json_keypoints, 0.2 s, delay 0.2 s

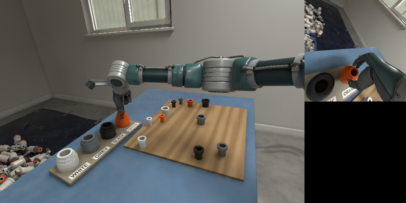R 683 -497 74, 0 -1 -100, 44 -90 1, 47, tips 15 16 124, 24 78 126, 6 78 125, -10 42 58, -22 41 54. Base. Camera 376 124 406, 23 -89 -40, -97 -22 -9
{"arm": {"points": [682.2, -495.2, 193.8, 668.0, -466.6, 73.4, 697.4, -526.5, 74.3], "thumb": [14.8, 16.2, 124.3], "index": [23.6, 77.6, 125.7], "middle": [6.0, 78.3, 125.5], "ring": [-9.8, 41.9, 58.4], "little": [-22.1, 41.2, 53.7]}, "base": [0.0, 0.0, 0.000]}

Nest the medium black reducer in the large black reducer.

{"arm": {"points": [664.3, -505.1, 225.4, 650.1, -476.2, 105.0, 679.7, -536.6, 105.8], "thumb": [15.0, 15.1, 124.3], "index": [23.4, 78.2, 125.7], "middle": [6.0, 78.1, 125.0], "ring": [-9.8, 40.9, 65.4], "little": [-21.1, 39.2, 58.7]}, "base": [-0.1, 0.0, 0.000]}
